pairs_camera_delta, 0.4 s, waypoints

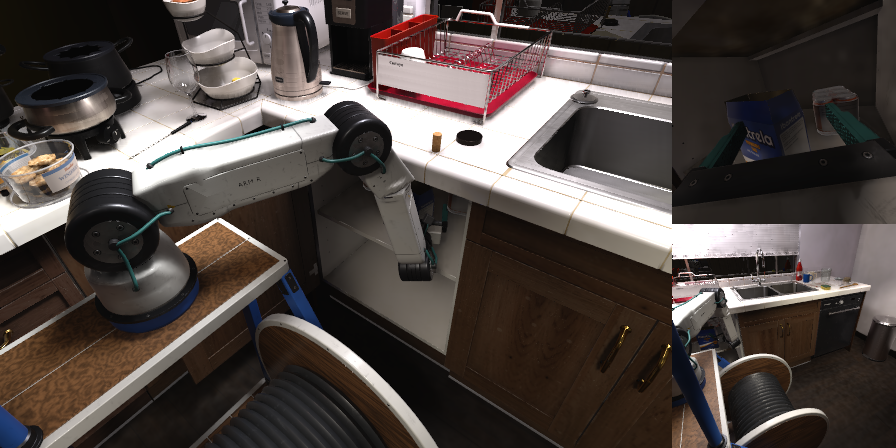R 255 -50 1206, 22 -71 67, 97 10 -22, 110. Camera 1410, -7 -78 -63

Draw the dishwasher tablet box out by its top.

position x=-4 y=-15 z=+26 rotation rx=+1.8 ry=-6.2 rz=-6.3
